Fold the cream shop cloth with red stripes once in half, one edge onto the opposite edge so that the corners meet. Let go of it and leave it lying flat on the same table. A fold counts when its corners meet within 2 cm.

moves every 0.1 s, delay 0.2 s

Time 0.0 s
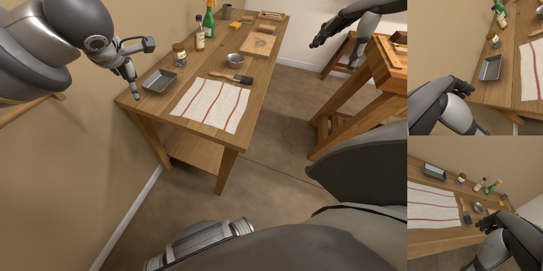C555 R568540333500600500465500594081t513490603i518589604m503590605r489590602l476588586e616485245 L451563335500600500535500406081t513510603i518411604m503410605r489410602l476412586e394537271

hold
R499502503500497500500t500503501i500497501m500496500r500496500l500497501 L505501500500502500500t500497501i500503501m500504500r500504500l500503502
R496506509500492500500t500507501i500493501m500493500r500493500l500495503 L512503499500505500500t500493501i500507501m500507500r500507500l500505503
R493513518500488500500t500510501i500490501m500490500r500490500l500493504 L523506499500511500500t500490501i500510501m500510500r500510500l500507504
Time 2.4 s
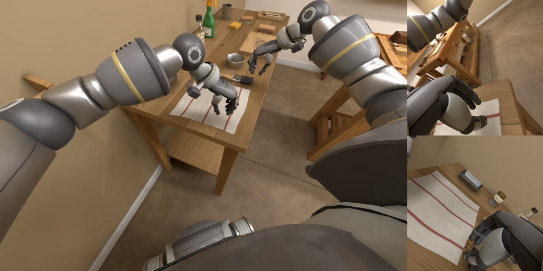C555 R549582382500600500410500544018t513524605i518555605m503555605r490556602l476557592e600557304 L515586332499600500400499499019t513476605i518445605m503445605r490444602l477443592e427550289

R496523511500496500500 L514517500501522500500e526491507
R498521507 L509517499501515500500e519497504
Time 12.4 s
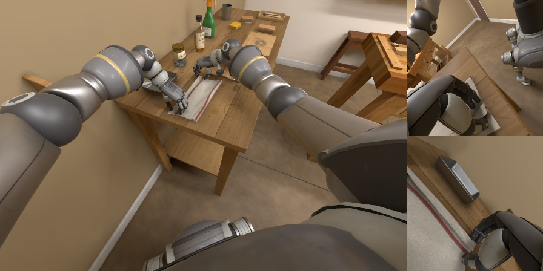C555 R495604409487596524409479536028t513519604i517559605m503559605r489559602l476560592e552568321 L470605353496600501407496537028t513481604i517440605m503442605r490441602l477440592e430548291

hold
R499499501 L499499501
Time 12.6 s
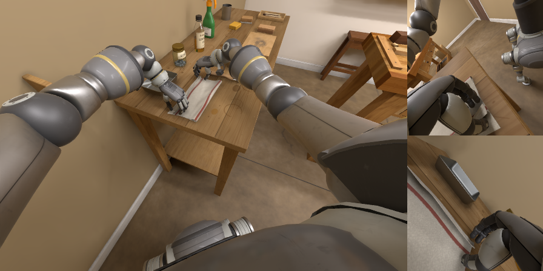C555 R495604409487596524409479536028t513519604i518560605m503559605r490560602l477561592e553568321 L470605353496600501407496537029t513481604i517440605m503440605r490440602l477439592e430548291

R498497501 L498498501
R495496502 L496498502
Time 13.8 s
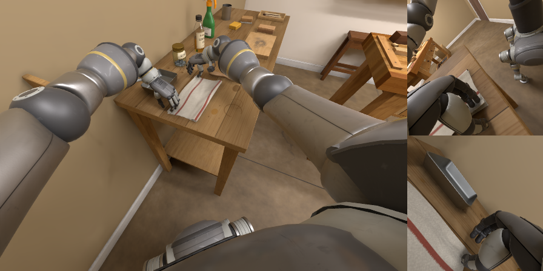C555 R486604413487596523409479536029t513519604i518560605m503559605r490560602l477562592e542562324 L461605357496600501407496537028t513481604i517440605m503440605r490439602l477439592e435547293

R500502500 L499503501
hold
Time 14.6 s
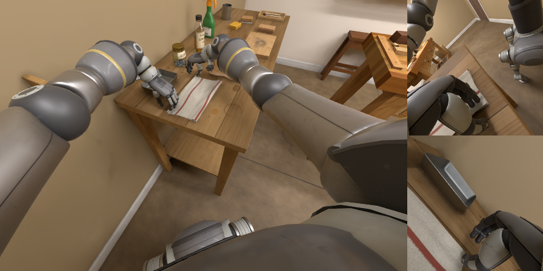C555 R486601413487596523409479536028t513519604i518560605m503559605r490560602l477562592e541561324 L461602357496600501407496537028t513481604i517440605m503440605r490439602l477439592e435546293

R500458492 L501457492e471480494
R504458486 L504458486e468481492
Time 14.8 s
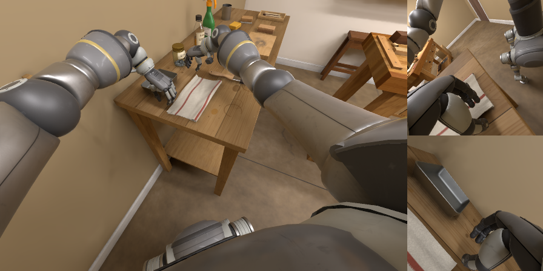C555 R485594414487596524409479536028t513519604i518560605m503559605r490560602l477562592e541559325 L460595358496600502407496537028t513481604i517440605m503440605r490439602l477439592e433543293

R506462483e525498500 L505463482e471485490
R506471483 L505472483e478490491
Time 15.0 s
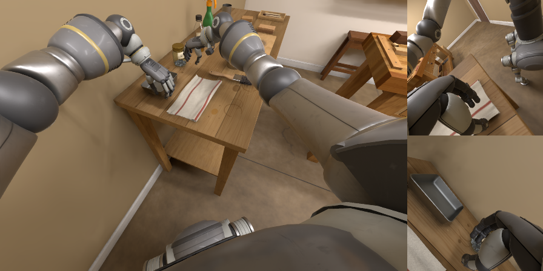C555 R485584411487596524409479536028t513519604i518560605m503559605r490560602l477562592e545558326 L460585355496600502407496537028t513481604i517440605m503440605r490439602l477439592e427539291

R504480487 L505479487
R502490492 L503489493
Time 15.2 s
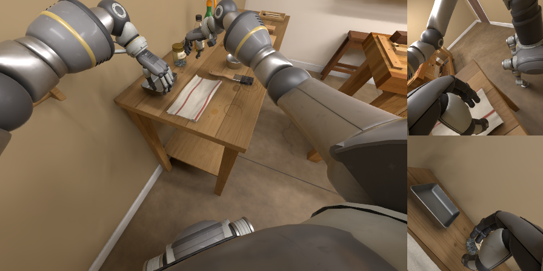C555 R487577408488596524409479536028t513519604i518560605m503559605r490560602l477562592e550558326 L461578351496600502407496537028t513481604i517440605m503440605r490439602l477439592e420536289

L501496498
hold
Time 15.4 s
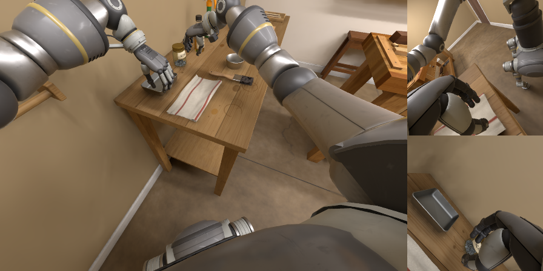C555 R487573405487596524409479536028t513519604i518560605m503559605r490560602l477562592e553558325 L462574349496600502407496537028t513481604i517440605m503440605r490439602l477439592e417534288

L500500500
hold
hold
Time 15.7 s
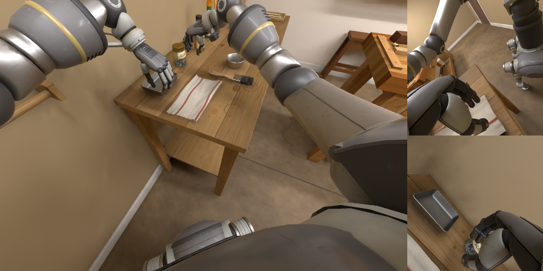C555 R487573405487596524409479536028t513519604i518560605m503559605r490560602l477562592e554558325 L462573349496600501407496537028t513481604i517440605m503440605r490439602l477439592e416534288

hold
R499499500 L500500501
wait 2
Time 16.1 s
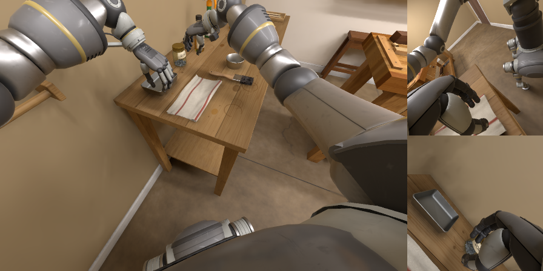C555 R487573405487596524409479536028t513519604i518560605m503559605r490560602l477562592e554558325 L462573349496600501407496537028t513481604i517440605m503440605r490439602l477439592e416534288

hold
hold
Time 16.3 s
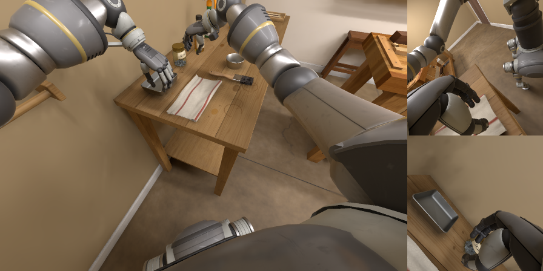C555 R487572405487596524409479536028t513519604i518560605m503559605r490560602l477562592e554557325 L462573349496600501407496537028t513481604i517440605m503440605r490439602l477439592e416534288

hold
hold
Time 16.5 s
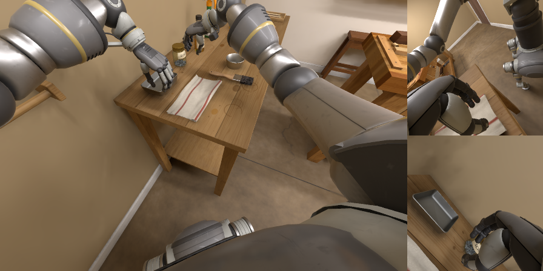C555 R487572405487596524409479536028t513519604i518560605m503559605r490560602l477562592e554557325 L462573349496600501407496537028t513481604i517440605m503440605r490439602l477439592e416534288

hold
hold
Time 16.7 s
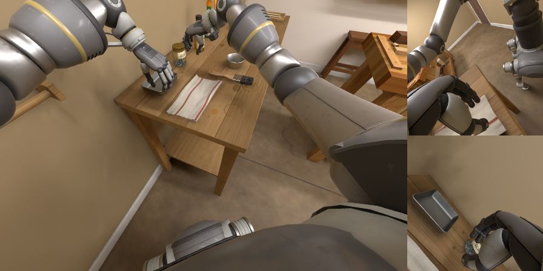C555 R487572405487596524409479536028t513519604i518560605m503559605r490560602l477562592e554557325 L462573349496600501407496537028t513481604i517440605m503440605r490439602l477439592e416534288

hold
hold
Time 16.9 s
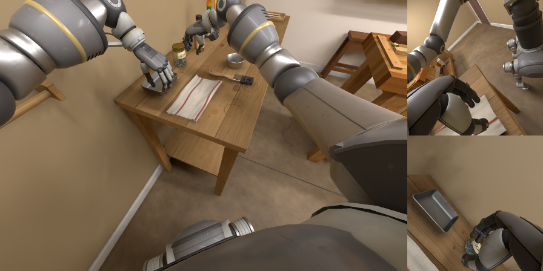C555 R487572405487596524409479536028t513519604i518560605m503559605r490560602l477562592e554557325 L462573349496600501407496537028t513481604i517440605m503440605r490439602l477439592e416534288

done
